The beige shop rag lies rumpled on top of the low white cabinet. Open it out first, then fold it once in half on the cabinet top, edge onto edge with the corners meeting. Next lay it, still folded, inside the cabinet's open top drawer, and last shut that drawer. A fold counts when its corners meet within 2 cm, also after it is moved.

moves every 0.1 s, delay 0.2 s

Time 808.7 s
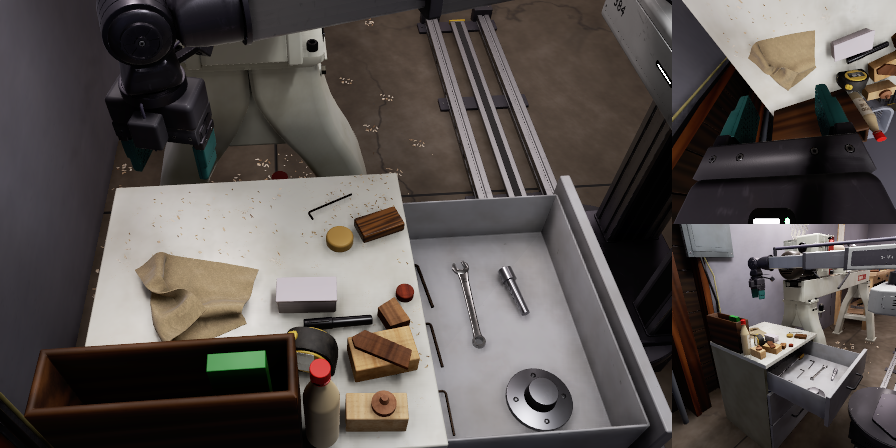C551 R453636382500600500599500483070e476586390

R500531500e500524500
R500532500e500524500
R500531500e500524500
R500531500e500524500
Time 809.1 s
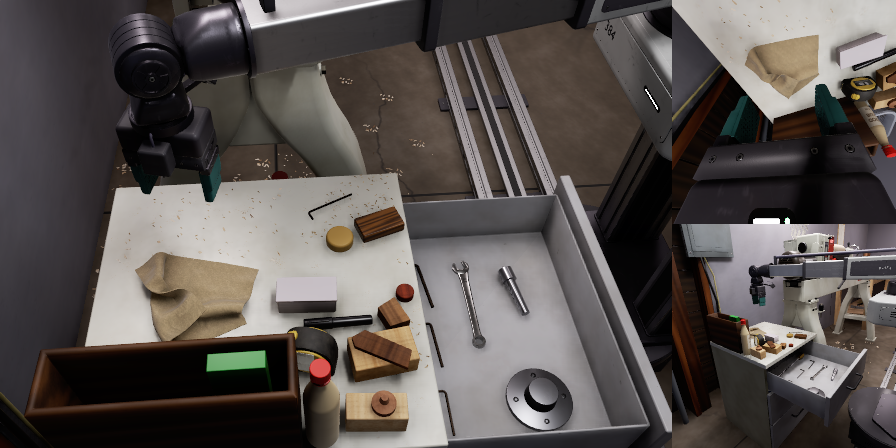C551 R453646382500600500599500483070e476596390

R500532500e500524500
R500531500e500524500
R500530500e500524500
R500531500e500524500
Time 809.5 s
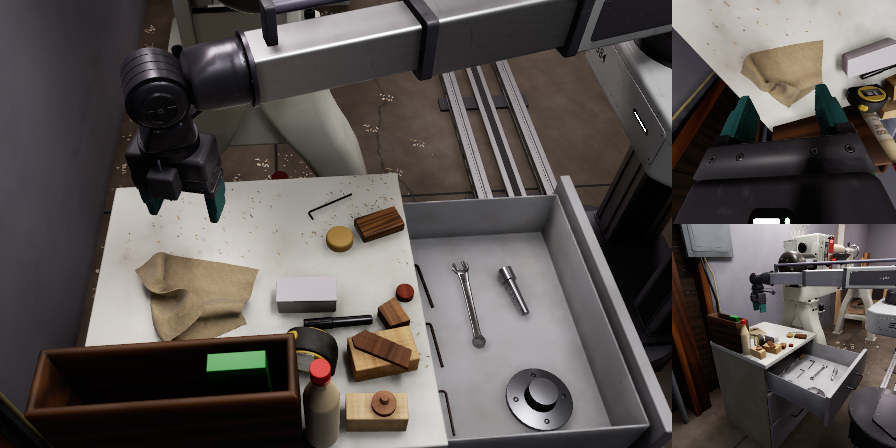C551 R453656382500600500599500483070e476606390

R500530500e500524500
R500531500e500524500
R500531500e500524500
R500530500e500524500
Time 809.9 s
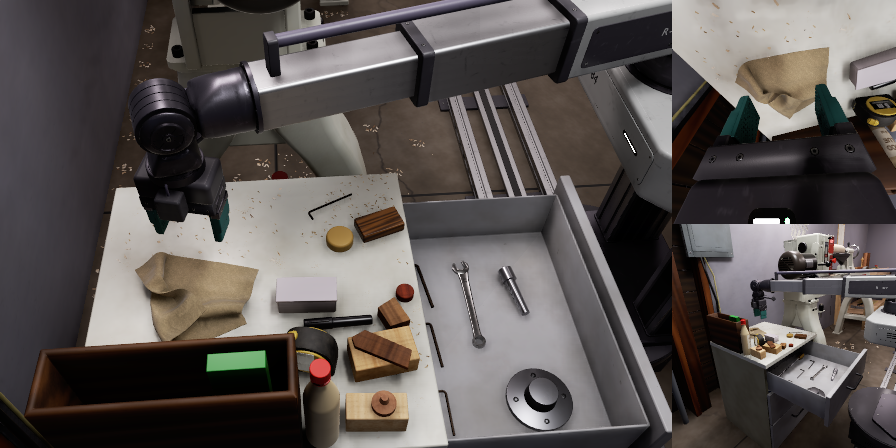C551 R453666382500600500599500483070e476616390

R500528500e500524500
R500523500e500523500
R500515500e500515500
R500506500
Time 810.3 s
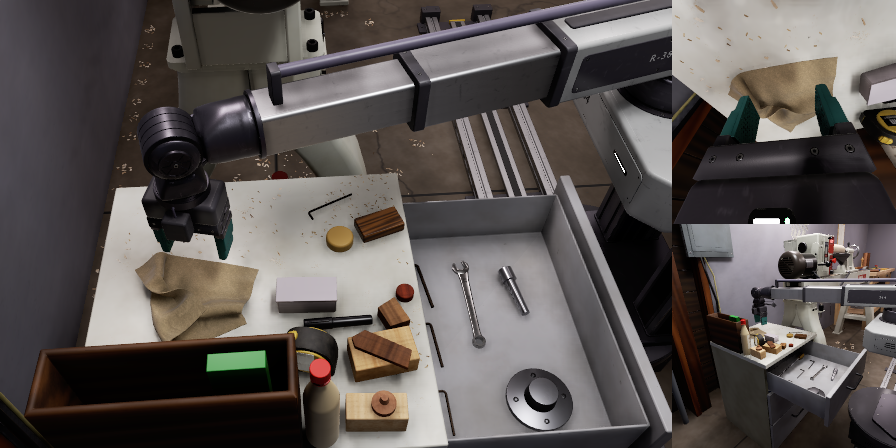C551 R453676382500600500599500483070e476626390

hold
hold
hold
hold
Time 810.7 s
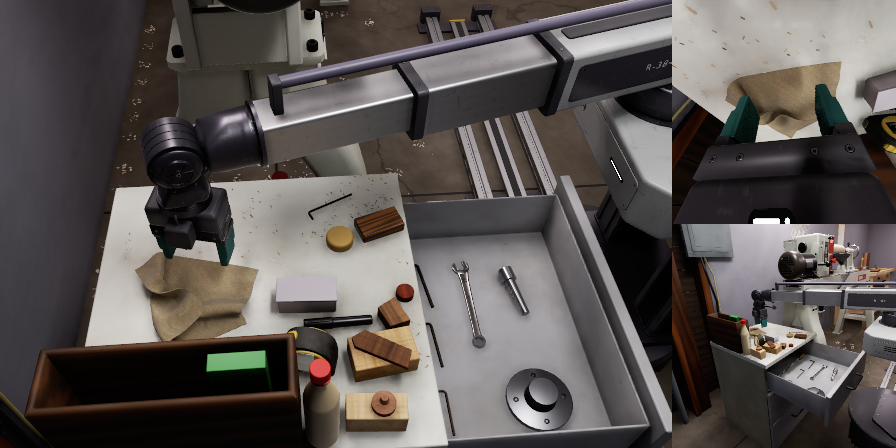C551 R453679382500600500599500483070e476630390

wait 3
R500503500
R500509500e500509500
R500517500e500517500
R500523500e500522500
R500523500e500523500
